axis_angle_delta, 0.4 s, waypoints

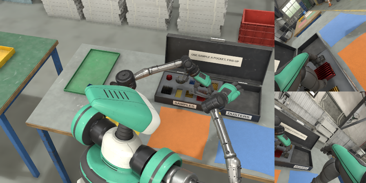R 499 -250 315, 43 0 -90, 90 0 43, 96, tips 15 -12 123, 21 106 124, 4 106 125, -13 107 122, -28 104 102. L 673 -54 76, 0 0 -100, -35 94 0, 41, tips 15 -18 125, 24 -74 126, 6 -74 126, -10 -43 56, -22 -42 51. Base. Camera -368 -543 1253, 51 48 -71, 64 -77 -6

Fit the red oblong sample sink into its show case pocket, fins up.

right position: 0.0 0.0 0.0
left position: 0.1 0.0 -0.6; gripper: 2.6; thumb: 0.0 -1.9 -0.4; index: -0.1 0.9 -0.2; middle: 0.0 0.9 -0.3; ring: 0.0 0.0 0.0; little: 0.0 0.0 0.0
base: 0.0 0.0 0.0
